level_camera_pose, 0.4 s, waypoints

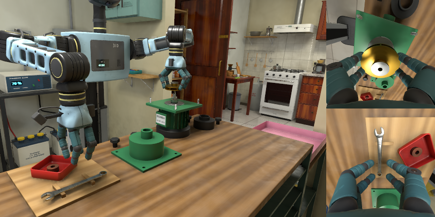R -212 268 539, 1 100 1, -72 0 70, 26, tips 18 -21 131, 19 21 131, -19 20 131, -19 -21 131. L 54 162 991, 0 100 0, 86 0 -51, 63, tips 19 39 123, 19 -41 126, -19 -40 126, -19 38 125. Base. Camera 1253, 1 25 97, 100 -3 0
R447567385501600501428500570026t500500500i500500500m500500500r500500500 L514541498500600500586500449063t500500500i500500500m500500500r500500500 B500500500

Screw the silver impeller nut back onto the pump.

R445568381501600500428500569026 L514540498500600500586500449049t500488497i503520497m503520496r500482497
